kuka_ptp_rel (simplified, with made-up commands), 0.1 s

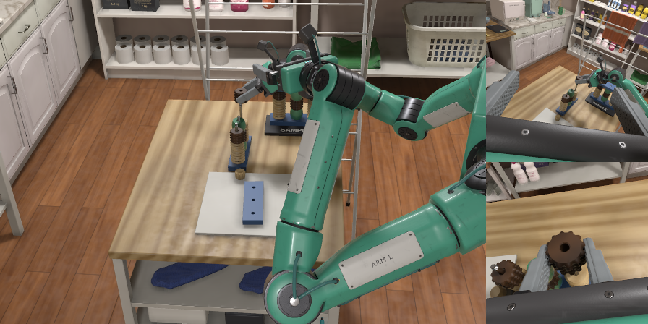R joints 37 24 -9 84 -139 64 -13, 807 -325 177, 77 28 -58, 34 -94 0, 38. L joints 63 36 -23 134 -121 77 33, 523 104 536, 71 -67 -21, -68 -73 2, 110. Torso joints 723. Base. Camera 136 1229 1135, 32 -75 -58, -93 -38 -3

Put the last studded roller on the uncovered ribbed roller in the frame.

R: PTP_REL {A1 -0.21, A2 -0.13, A3 0.04, A4 -0.36, A5 0.00, A6 -0.44, A7 -0.33}
R: GRIP(29.0)
